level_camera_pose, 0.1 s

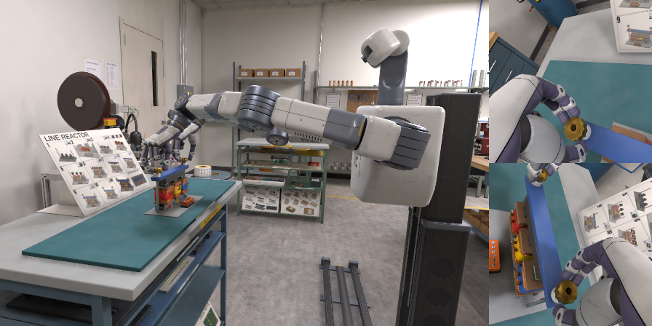R -231 194 1172, 0 100 1, -77 1 -64, 31, tips 15 23 124, 24 69 125, 6 69 125, -10 40 66, -22 39 59. L -277 192 965, 0 100 0, 82 0 57, 31, tips 15 -24 125, 24 -70 126, 6 -69 125, -9 -40 65, -21 -39 60. Base. Camera 1223, 0 18 98, 100 -2 0
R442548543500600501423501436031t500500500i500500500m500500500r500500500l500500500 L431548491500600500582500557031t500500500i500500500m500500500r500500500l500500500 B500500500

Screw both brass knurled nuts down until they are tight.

R442549543501600500420501440009t500508500i500494500m500494500l500500499 L431548491500600499585500553023t500491498i500504500m500503500
